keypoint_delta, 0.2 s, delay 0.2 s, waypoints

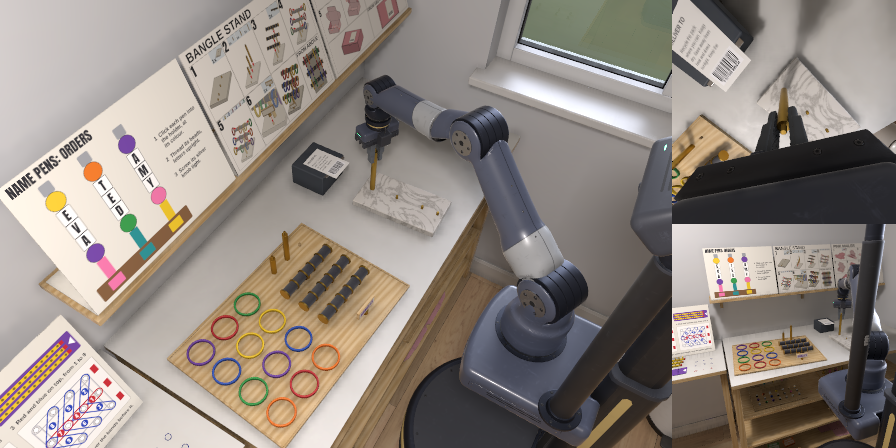R 111 1128 1174, -1 100 1, 86 0 51, 15. Base. Camera 2078, 0 77 64, 100 0 0

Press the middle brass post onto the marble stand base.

R500492500486500492514500508 B500500500
